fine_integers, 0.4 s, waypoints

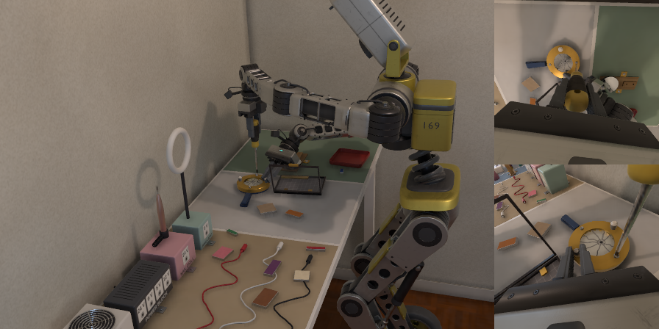R 476 -42 39, 36 79 -50, 91 -42 1, 13. L 525 -81 194, 0 0 -100, -22 -98 0, 33. Base. Camera -142 1696 949, 33 -84 -42, -94 -33 -8
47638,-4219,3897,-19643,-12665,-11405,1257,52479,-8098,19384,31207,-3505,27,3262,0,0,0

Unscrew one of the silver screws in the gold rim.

47545,-4306,3123,-19791,-12736,-11202,4,52619,-7904,19344,26553,-16753,28,0,-27,-1,3
